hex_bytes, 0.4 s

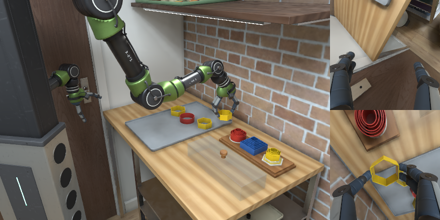R 261 576 1163, 0 100 1, -98 0 -19, 55, tips 0 -37 145, 12 36 147, -12 36 147. L -416 582 1289, 38 80 46, -42 60 -68, 126, tips 0 75 145, 12 -74 147, -12 -74 147. Base. Camera 682, -2 43 90, 100 4 0

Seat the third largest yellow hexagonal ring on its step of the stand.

C7D6507A27FF812B0CAD0800800800800800800800800800800800800800800800000800800800800800800800800800800800800
